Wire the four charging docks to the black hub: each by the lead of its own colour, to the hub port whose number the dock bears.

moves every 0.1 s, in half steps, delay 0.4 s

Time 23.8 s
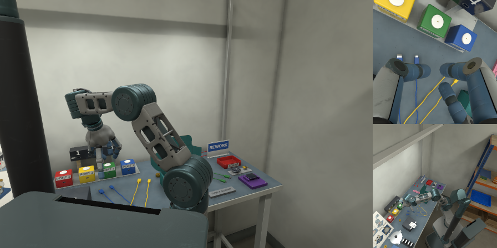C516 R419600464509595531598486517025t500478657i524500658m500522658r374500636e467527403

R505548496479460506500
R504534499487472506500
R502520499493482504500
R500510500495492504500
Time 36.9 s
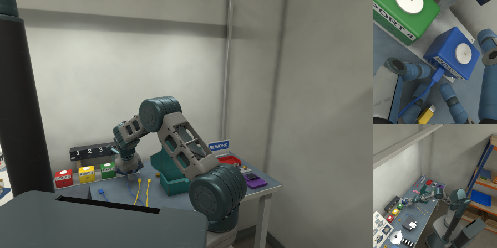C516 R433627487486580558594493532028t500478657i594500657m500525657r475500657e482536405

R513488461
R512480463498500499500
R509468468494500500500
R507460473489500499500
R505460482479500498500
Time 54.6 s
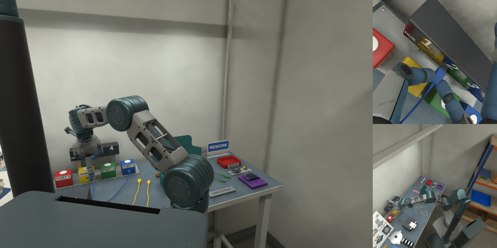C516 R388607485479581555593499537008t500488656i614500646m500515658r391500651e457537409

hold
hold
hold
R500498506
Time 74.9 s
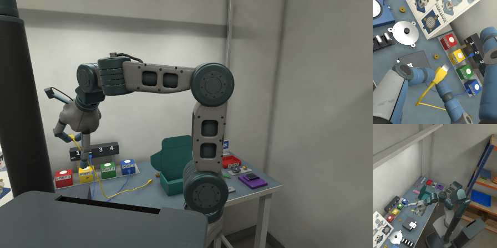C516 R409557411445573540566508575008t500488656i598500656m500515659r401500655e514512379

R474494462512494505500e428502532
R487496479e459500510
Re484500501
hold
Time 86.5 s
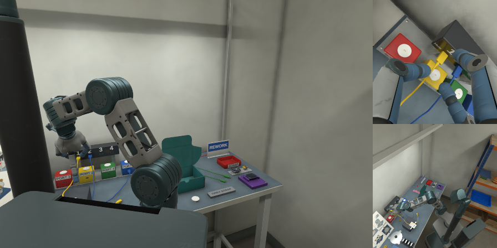C516 R380598470482581556594496535026t500478658i546500665m500522658r373500635e449521400

R595500439470544505500i493500496
R598516436470546503500i494500497
R598524436471546500500
R598530436470548498500
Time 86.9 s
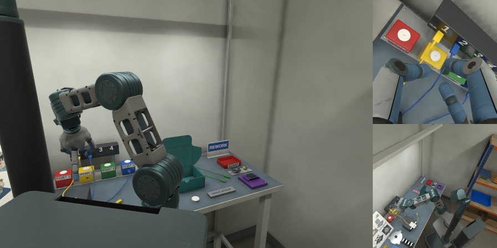C516 R391593463487586549598503522026t500478658i532500662m500522658r373500635e458517397

R595536439472548496500
R581544449476540497500
R561552461480530497500
R540564474484522501500e515504514
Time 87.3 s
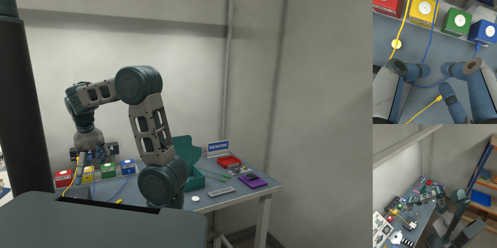C516 R414596447498595530598507483026t500478658i525500658m500522658r373500635e475513393

R525574484487514504500
R515564494489510505500
R505544496493506504500
R501522498496502501500
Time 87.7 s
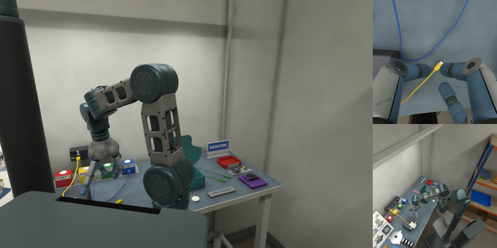C516 R429605438506599516591501459026t500478658i524500658m500522658r373500635e481513392

R502506499498500501500
R500500500
hold
R500502500r498500498
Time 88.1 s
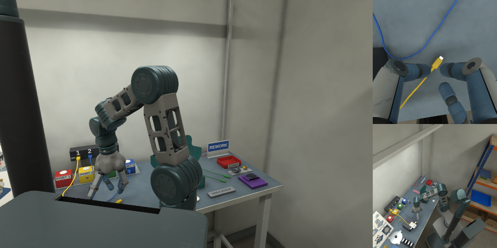C516 R432618435504600508587500451026t500478658i524500658m500522658r373500635e480514396

R502516499500496500500
R502532499500492500500
R501540498500490500500r498500498
R499540498500490500500
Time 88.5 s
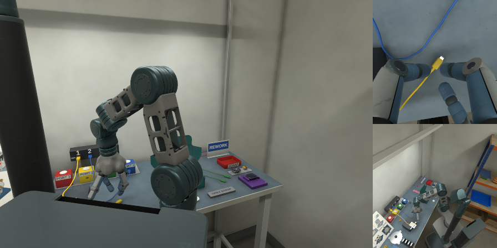C516 R432619435504600507587500451026t500478658i524500658m500522658r373500635e479514396

R499534498
R500524500r498500498
R500516500
R502512499
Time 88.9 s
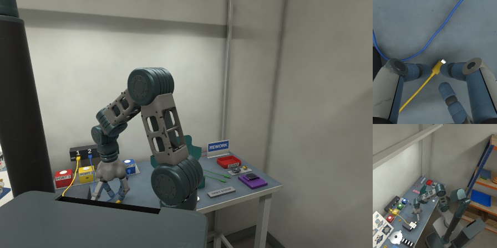C516 R433626435504600507590500456026t500478658i524500658m500522658r371500633e477515398

R502508501
R503506503
R503506503498498501500
R503504503i502500501
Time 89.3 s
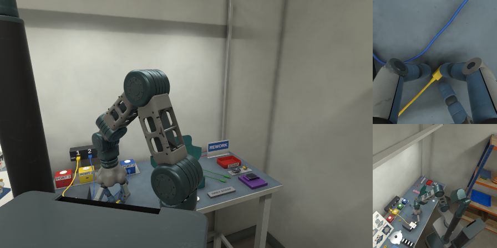C516 R433630435504600507591500458026t500478658i523500657m500522658r370500631e474516400

R501504504
hold
Ri502500501
hold
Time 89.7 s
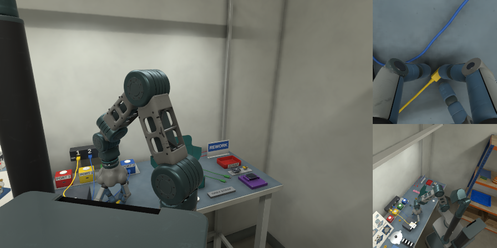C516 R433631436503600507591500458026t500478658i521500656m500522658r369500631e474516400

hold
R501504502
R503504503
Ri502500501
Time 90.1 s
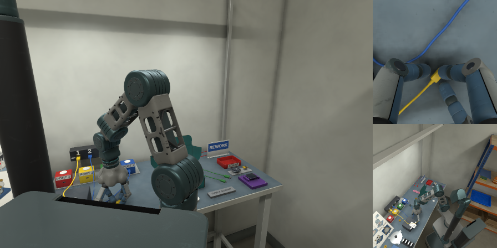C516 R433631436503600507591500458026t500478658i520500655m500522658r369500631e474517401

Ri502500501
hold
hold
R500502500
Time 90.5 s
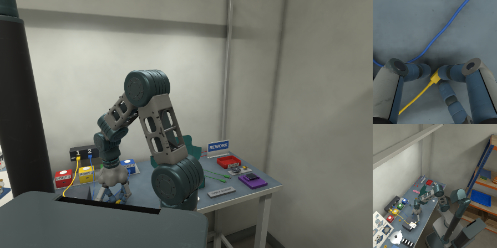C516 R433631436503600507591500458026t500478658i520500655m500522658r369500631e474517401

Ri501500501
R501502502
R501502504
Ri502500501
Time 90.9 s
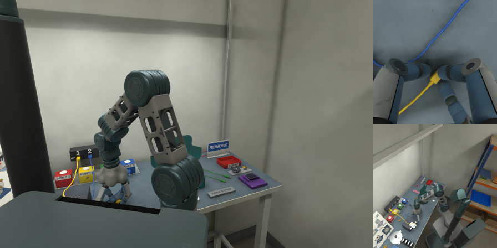C516 R433631436503600507591500458026t500478658i519500655m500522658r369500631e474517401

hold
hold
hold
hold
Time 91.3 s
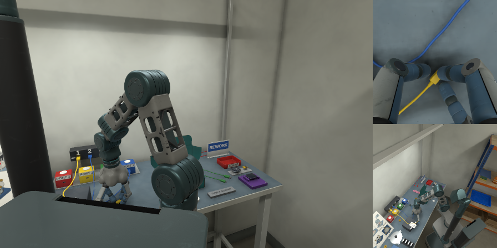C516 R433631437503600507591500459026t500478658i518500655m500522658r369500631e474517401

R502488499
R502472499
R500458500
R500454500
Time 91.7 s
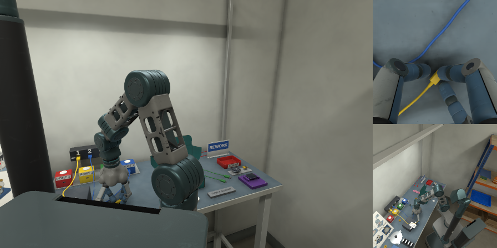C516 R433631437503600507591500459026t500478658i519500655m500522658r369500631e474517401

R500460500
R500470500
R500484500
hold
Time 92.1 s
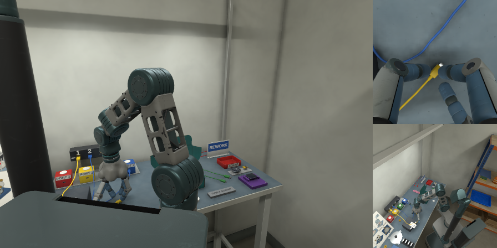C516 R433623437503600507591500458026t500478658i520500656m500522658r369500631e478515398

hold
R500500500i503500502
hold
Ri503500502
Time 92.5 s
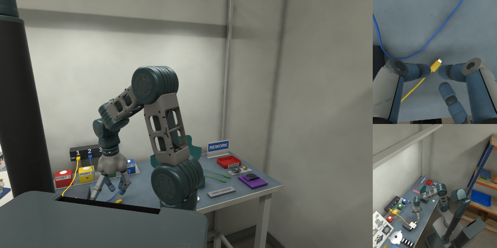C516 R433619437503600507591500458026t500478658i520500656m500522658r369500631e480514397

hold
hold
Ri501500500
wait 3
R499514498500498500500
R498530494500496500500
R498540492500496500500
R498540492500496500500
R500534494
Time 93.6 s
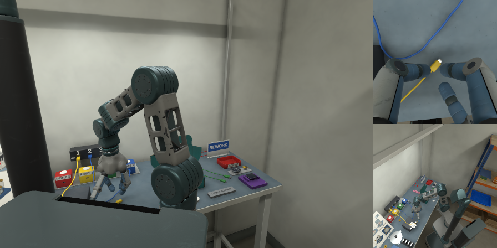C516 R433620436503600507591500459026t500478658i524500658m500522658r369500631e479514397

R501524498
R500516500
R501512502
hold
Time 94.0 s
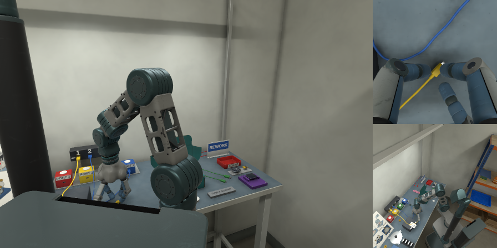C516 R433628435503600507592499461026t500478658i524500658m500522658r369500631e475516399

R503506503
R504504505500498500500i501500501
R504504505
hold
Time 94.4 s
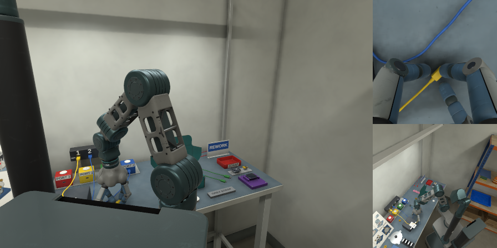C516 R433631435503600507592500461026t500478658i523500656m500522658r369500631e474516400

R501502502
Ri502500501
hold
hold
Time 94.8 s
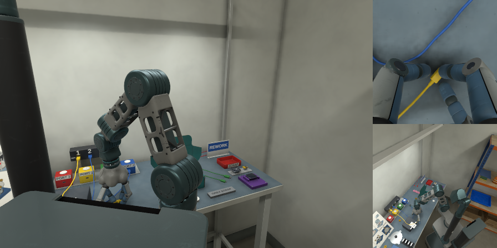C516 R433631436503600508593500462026t500478658i521500656m500522658r369500631e474516400

Rt500503500m500498500
hold
Rm500498500
Rt500503500m500498500
Rt500503500m500498500
Rm500498500
Rt500503500m500498500
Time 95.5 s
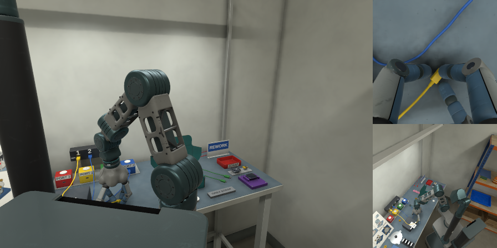C516 R433631436503600507593500462022t500480658i521500656m500521658r369500631e474516401

Rt500503500m500498500
Rt500503500m500498500
Rt500503500m500498500
Rt500503500m500498500
Rt500503500m500498500
Rt500503500m500498500
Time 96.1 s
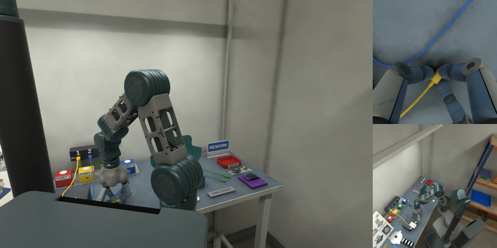C516 R433631436503600507593500462014t500485658i521500656m500518658r369500631e474516401

R502500499t500504499m500498500
R502490499t500505498
R502478499t500506497
R500472500t500506497m500498500
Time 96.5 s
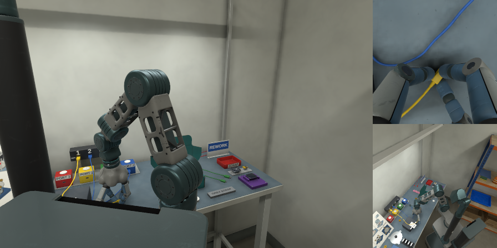C516 R433631436503600508593500462011t500486659i522500656m500516658r369500631e474516400

R500474500t500505497
R500484500t500503498
Rt500501499
R500498500
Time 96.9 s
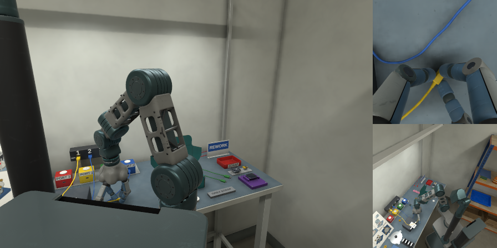C516 R433627436503600507593500462010t500489658i523500657m500518659r369500631e476515399

hold
R498496501t500505497i539500507m500484492r507500507
R493484504505494503500t500519488i596500486m500464477
R486466508509488503500t500531476i585500488m500450457
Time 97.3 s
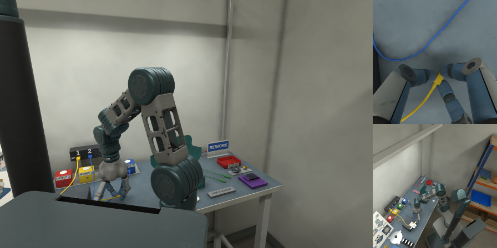C516 R434625436503600507592500462010t500489657i523500657m500519660r369500631e477515398

R478442511516480506500t500535472i552500486m500448451r506500506
R469424515523472506500t500534472i509500495r507500506
R461412522528466504500t500533474i495500503
R448408528535464504500i493500504r507500505
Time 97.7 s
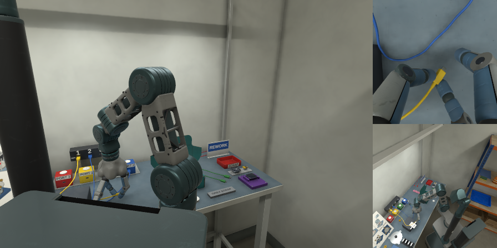C516 R432621437501599511594502466006t500490656i594500658m500515659r375500637e479514397

R432420537538462503500t500532474i494500503r507500505
R419440545540460501500r507500505
R407466552539462497500i497500501r507500505
R403486554538466495500i498500501m500448449r507500505
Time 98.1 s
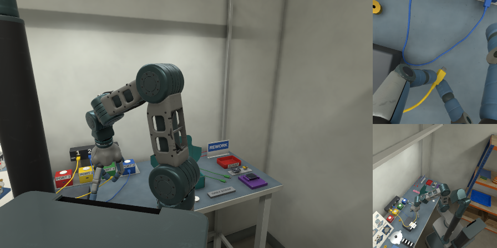C516 R425606441494596527599510487005t500491656i603500653m500515659r381500643e484512391

R412498549536472496500r507500505
R426502540530478497500r507500504
R448502530522484498500r507500504
R466502520514490498500r507500504
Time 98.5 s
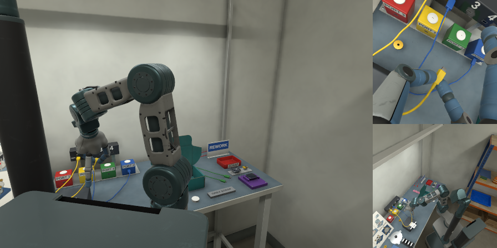C516 R407594452483586549598509518005t500491655i598500655m500515659r389500648e479512391

R484502511r507500503
hold
hold
hold
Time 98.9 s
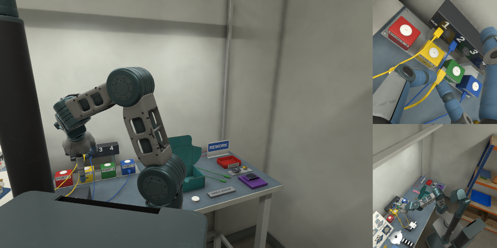C516 R393594460477576561594501534005t500491655i598500656m500515659r397500653e465515393

Rt500531477i496500502r504500501
Rr518500506
Rr523500507
Rr524500506
Rr524500504
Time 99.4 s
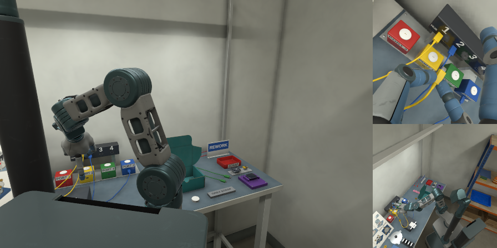C516 R391594461477575562594500534005t500491656i597500656m500515659r403500656e463515393

Rr524500503
Rr524500501
Rr524500499
Rr524500498
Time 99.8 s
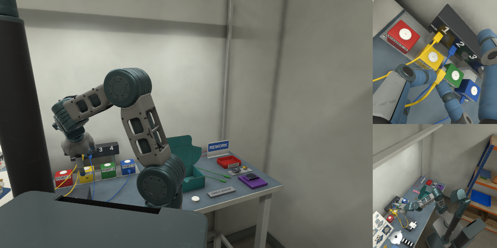C516 R391594461477575562594500534005t500491656i594500658m500515659r425500662e463515393

hold
hold
hold
hold
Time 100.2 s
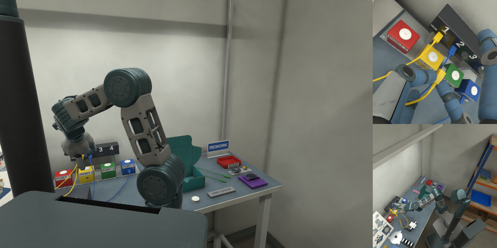C516 R391594461477575562594500534005t500491656i594500658m500515659r452500664e463515393

hold
hold
R500520500499500498500
R501540502498500494500
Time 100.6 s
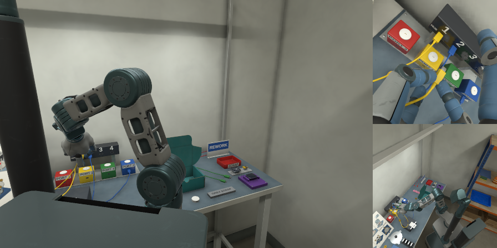C516 R391594461477575562594500534005t500491656i594500658m500515659r465500662e463515393

R499554504498502492500
R499560504498502492500
R499562502496502493500
R499562502496504493500
R499562504496502493500e463528515
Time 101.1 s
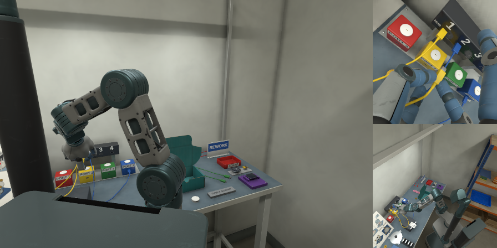C516 R392601461480576562594498534005t500491656i594500658m500515659r465500662e459517394

R499562504497502490500e465532515
R501554504498502492500e468526512
R499544502
R497536505
